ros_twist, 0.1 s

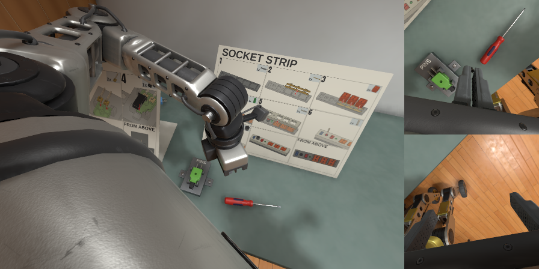R 271 -353 1140, 0 0 -100, 0 -100 0, 110. L 282 163 922, 7 -12 -99, -46 -88 7, 5. Base. Head 46 53. Camera 92 53 1330, 42 43 -80, 72 -70 0

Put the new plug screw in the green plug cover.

right_twist: {linear: {x: 0.000, y: 0.000, z: 0.000}, angular: {x: 0.00, y: 0.00, z: 0.00}}
right_gripper: {position: 0.110}
left_twist: {linear: {x: 0.000, y: 0.013, z: 0.000}, angular: {x: 0.00, y: 0.00, z: 0.00}}
left_gripper: {position: 0.000}
cmd_vel: {linear: {x: 0.000, y: 0.000}, angular: {z: 0.57}}
head: {pan: 0.00, tilt: 0.00}
